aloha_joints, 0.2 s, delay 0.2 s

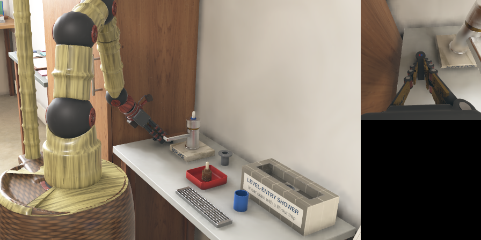R joints -51 17 53 84 -98 33 -38, 543 399 38, 69 -1 -72, -1 -100 0, 17. Torso joints 231. Base. Camera -379 -1190 810, 50 79 -36, 85 -53 3
[-0.895, 0.290, 0.932, 1.465, -1.704, 0.583, -0.669, 0.13, 0.231, 0.000, 0.000, 0.000]

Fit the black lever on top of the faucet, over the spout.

[-0.863, 0.174, 0.855, 1.589, -1.627, 0.561, -0.794, 0.07, 0.231, 0.000, 0.000, 0.000]
